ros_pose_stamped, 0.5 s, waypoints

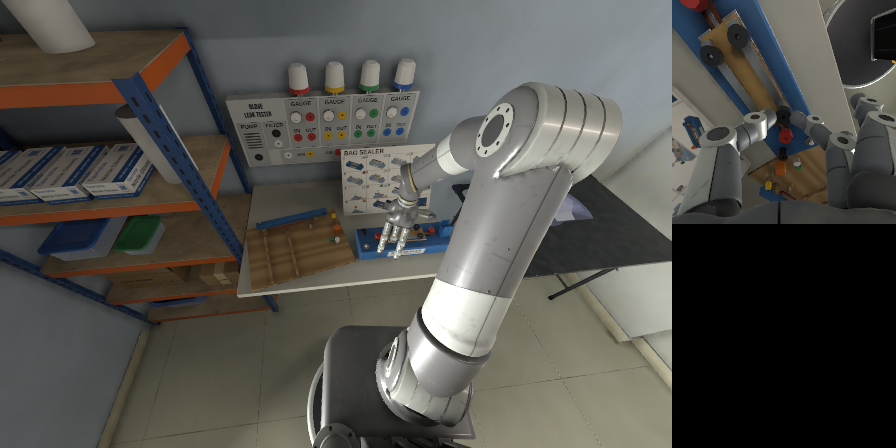R 530 -61 969, 0 0 -100, -92 40 0, 18, tips 0 -23 175, 30 95 176, 0 18 177, -30 95 176. Base. Camera 15 158 1683, 61 1 -79, 2 -100 0
pose: {position: {x: 0.5303, y: -0.0606, z: 0.9695}, orientation: {x: -0.549, y: 0.836, z: 0.001, w: 0.000}}
gripper: {position: 0.0178}
thumb: {thumb_x: 0.0000, thumb_y: -0.0227, thumb_z: 0.1753}
index: {index_x: 0.0303, index_y: 0.0950, index_z: 0.1763}
middle: {middle_x: 0.0000, middle_y: 0.0184, middle_z: 0.1774}
ring: {ring_x: -0.0303, ring_y: 0.0954, ring_z: 0.1763}
base: {forward: 0.0000, left: 0.0000, turn_left: 0.000}

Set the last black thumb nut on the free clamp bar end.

pose: {position: {x: 0.5324, y: -0.0606, z: 0.9577}, orientation: {x: -0.545, y: 0.838, z: 0.001, w: 0.000}}
gripper: {position: 0.0031}
thumb: {thumb_x: 0.0000, thumb_y: -0.0154, thumb_z: 0.1727}
index: {index_x: 0.0303, index_y: 0.0949, index_z: 0.1763}
middle: {middle_x: 0.0000, middle_y: 0.0086, middle_z: 0.1740}
ring: {ring_x: -0.0303, ring_y: 0.0950, ring_z: 0.1764}
